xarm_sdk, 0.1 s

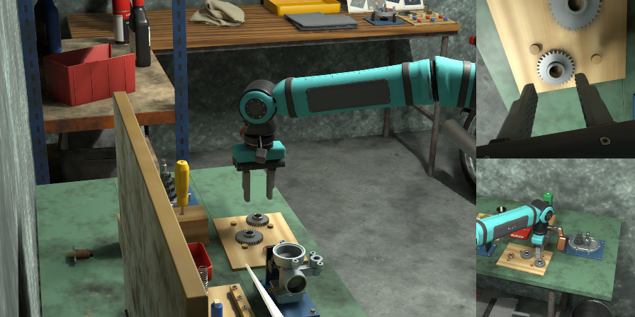R 640 -264 939, 0 0 -100, 100 4 0, 43. Base. Camera 1032 1326 1730, -19 -90 -39, -98 21 0
arm.set_servo_cartesian([640.2, -264.4, 939.4, 180.0, 0.0, 92.2])
arm.set_gripper_position(329)
base.move(0.0, 0.0, 0.0)

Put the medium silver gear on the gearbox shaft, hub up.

arm.set_servo_cartesian([641.2, -265.3, 911.0, 180.0, 0.0, 92.2])
